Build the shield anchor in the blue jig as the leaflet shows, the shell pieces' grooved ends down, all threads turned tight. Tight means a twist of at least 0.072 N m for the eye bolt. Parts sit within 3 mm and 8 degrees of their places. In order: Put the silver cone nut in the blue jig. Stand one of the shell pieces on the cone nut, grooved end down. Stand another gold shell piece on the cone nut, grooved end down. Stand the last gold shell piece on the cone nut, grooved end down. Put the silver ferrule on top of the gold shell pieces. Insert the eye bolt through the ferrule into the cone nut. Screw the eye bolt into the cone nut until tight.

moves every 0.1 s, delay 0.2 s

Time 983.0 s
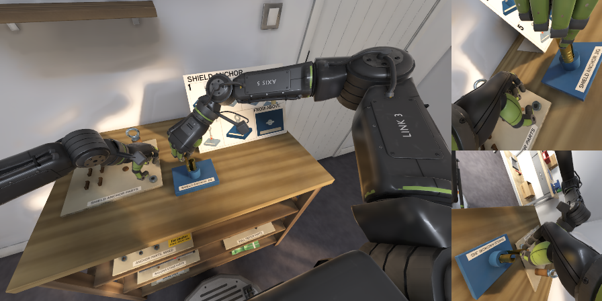C545 R469591335472594519434495425000t516540624i516555625m507544567r490541560l478540555e567530326 L436609337500600500475500403020t517477606i517429607m506456574r490460566l479461560e378555258

R500499499
hold
R500499499
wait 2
Lt500501501i500499502
Lt501505508i500492510m499499511
Lt502517516i501479517m498487533
Lt499526516i504471514m499457548
Lt500528509i506476506m501442539
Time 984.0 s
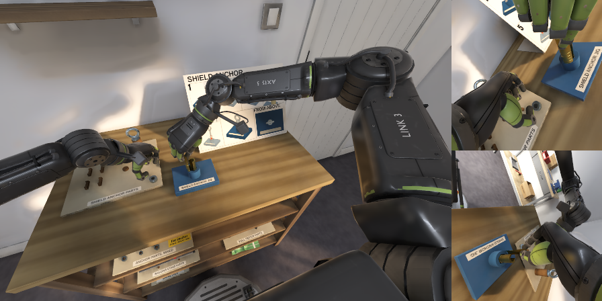C545 R469591335472594519434495425000t516540624i516555625m507544567r490541560l478540555e566530326 L436609337500600500475500403030t518483614i516419618m506456587r490460566l479461560e378555258

Lt499519502i506489501m502455519
Lt498509499i504497500m501476502
Lt498504499i502498500m500489499
hold
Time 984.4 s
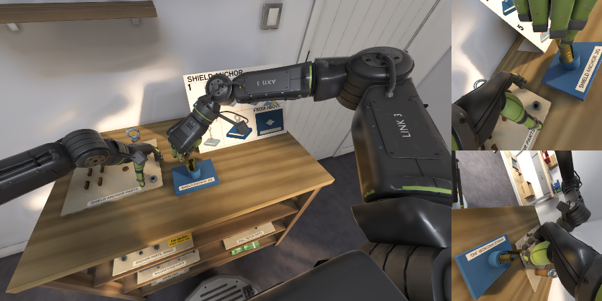C545 R469591335472594519434495425000t516540625i516555625m507544567r490541560l478540555e566530326 L436609337500600500475500403096t517511624i523396625m506401626r490460566l479461560e378555258

hold
R504499502500495501500 Lt500491501i500511501m500511500
R507499505499491501500 Lt500489501
R507500506499493501500 Lt500486501i500513500m500512500
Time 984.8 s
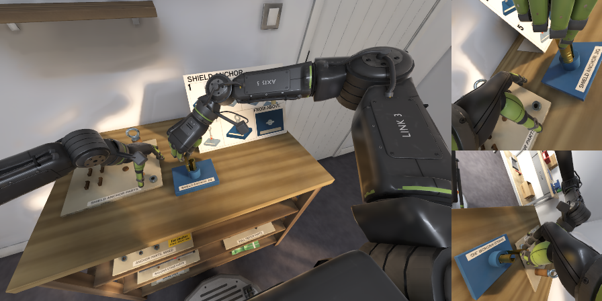C545 R469591335471594518435495425000t516540624i516555625m507544567r490541560l478540555e566530326 L436609337500600500475500403096t515512623i524394624m506394625r490460566l479461560e378555258

R505500505 Lt500488500i500511500m500512500
R503501502 Lt500488500i500512500m500512500
R502501500 L500501499t500487500i500512500m500512500
R501502499t500505498 L500502499t500487500i500511500m500512500
